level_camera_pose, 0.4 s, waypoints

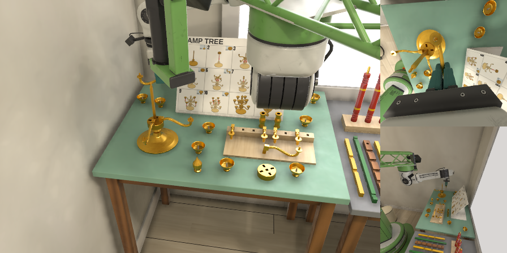R -122 544 1029, 2 100 0, 6 0 100, 9. Base. Camera 765, -2 59 81, 100 4 0
R469636507502600500506500600009 B500500500

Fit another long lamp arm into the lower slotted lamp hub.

R449652497501600500520500598000
